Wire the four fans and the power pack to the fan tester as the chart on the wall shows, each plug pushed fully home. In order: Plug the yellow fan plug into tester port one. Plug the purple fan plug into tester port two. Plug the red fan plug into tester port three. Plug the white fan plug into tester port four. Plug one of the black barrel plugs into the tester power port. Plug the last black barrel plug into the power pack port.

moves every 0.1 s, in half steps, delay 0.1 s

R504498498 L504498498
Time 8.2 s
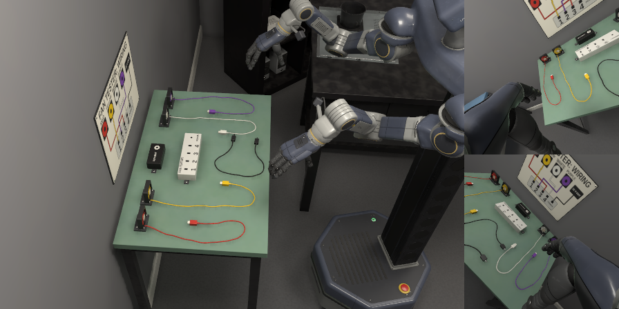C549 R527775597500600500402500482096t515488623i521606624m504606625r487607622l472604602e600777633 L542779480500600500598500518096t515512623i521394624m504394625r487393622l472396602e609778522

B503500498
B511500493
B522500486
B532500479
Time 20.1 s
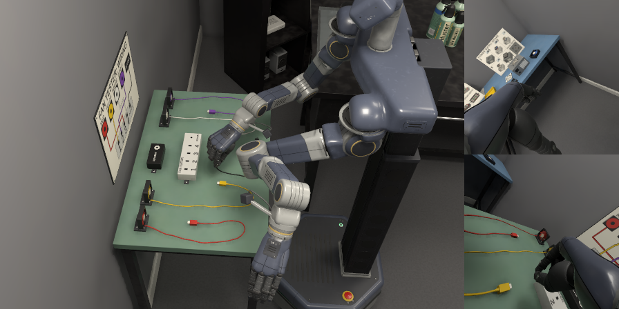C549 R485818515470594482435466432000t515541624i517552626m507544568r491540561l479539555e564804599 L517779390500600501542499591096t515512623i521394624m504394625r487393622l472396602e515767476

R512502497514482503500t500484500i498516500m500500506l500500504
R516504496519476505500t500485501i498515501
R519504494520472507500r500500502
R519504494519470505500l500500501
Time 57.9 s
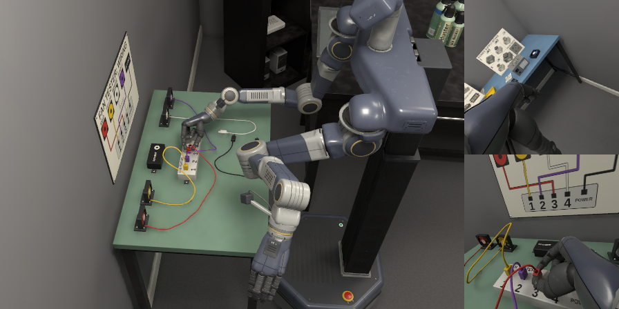C549 R458828543483566427402484508005t515532624i516558626m507545565r490542558l479541553e570809588 L517779391500600501542499591096t515512623i521394624m504394625r487393622l472396602e515767476

R502500495527502493500t501509497i501491497r499501499
R500498494533504491500t502511497i502489496m500500499r499501498l500501499
R501500493533504491500t501512497i502488496m500500498
R500500496533504491500t501514496i502487496
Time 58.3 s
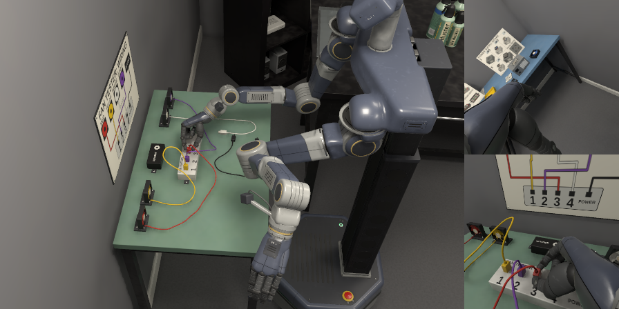C549 R458828543485580442401487508005t516532624i516558626m507545565r490543557l479541552e567808588 L517779390500600501542499591096t515512623i521394624m504394625r487393622l472396602e515767476

R501500497534504493500t501515495i502486495l500500499e467486505
R501502497534502493500
R499504498535502490500
R501504497535502490500
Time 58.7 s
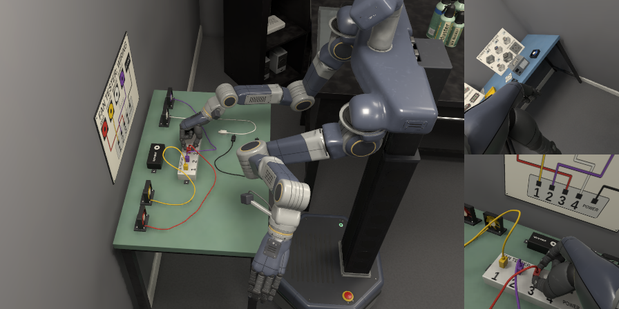C549 R458827543489592463401491507004t516532624i516558626m507545563r490543556l478542551e561805589 L517779390500600501542499591096t515512623i521394624m504394625r487393622l472396602e515767476

R501502497531502491500
R502502499519502494500
hold
hold
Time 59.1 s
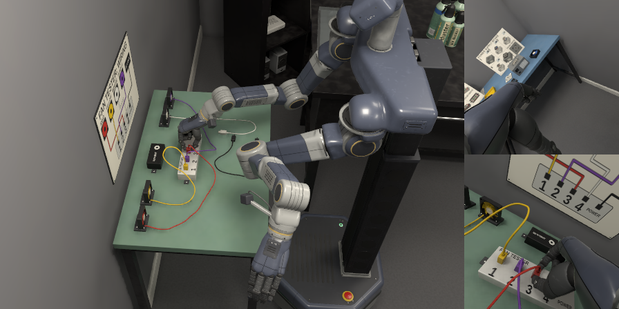C549 R458828542493598481400494507004t516532624i516558626m507545563r490543556l478542551e554802587 L517780390500600501542499591096t515512623i521394624m504394625r487393622l472396602e515767476

R502504504502500499500
hold
R503504503
Rt500518494i503482493
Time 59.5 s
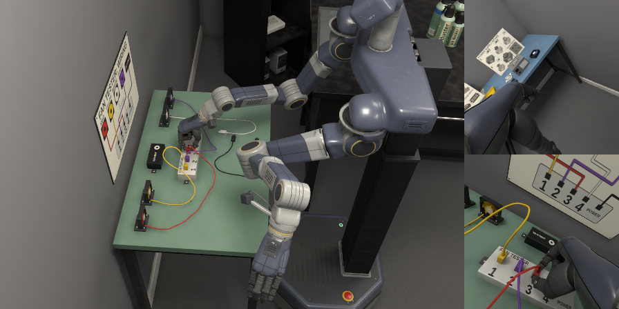C549 R458828542493598481400494507004t516532624i516558626m507545563r490543556l478542551e554802587 L517779390500600501542499591096t515512623i521394624m504394625r487393622l472396602e515767476

R504506505t502530488i506471486m500500501l500500501
R504506505497502499500t504537482i508464479
R506508504497504499500m499500500
R506510504t503536482l501500500
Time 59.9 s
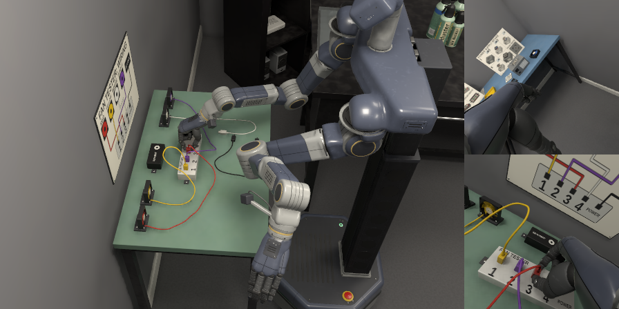C549 R458828542493598480400494508003t516533624i516557626m507545564r489543556l478542552e554802587 L517779390500600501542499591096t515512623i521394624m504394625r487393622l472396602e515767476

R503512503500498500500i508463479
R500514504500494500500
R504516505500500500500
R508516503501506502500
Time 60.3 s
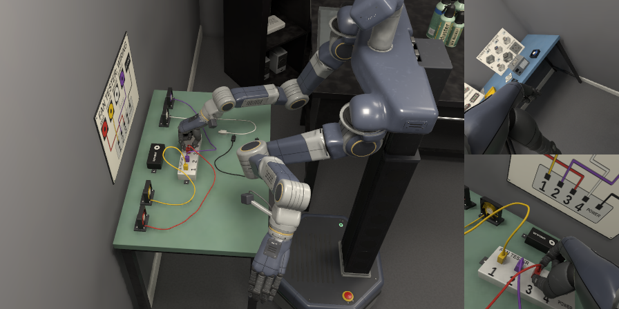C549 R458828542492598480400493506002t517534624i516558626m506545563r489543556l478542551e555803587 L518779390500600501542499591096t515512623i521394624m504394625r487393622l472396602e515767476

R505518502502500499500
R501520502502494499500
R503522503500498500500
R508524503500506500500
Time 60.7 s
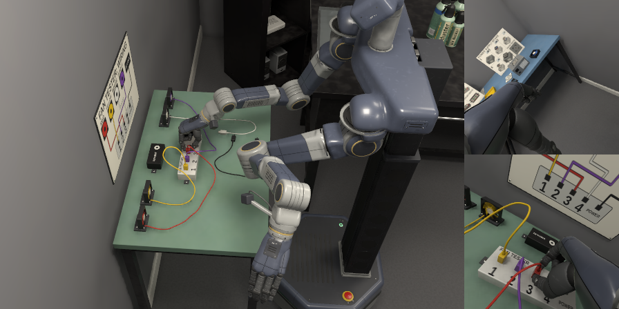C549 R458828542489597479401490506002t517535623i516558626m506545563r489543556l478542551e556803587 L518779390500600501542499591096t515512623i521394624m504394625r487393622l472396602e515767476

R506528504502504499500
R503524501
R504528500502498499500
R505530502
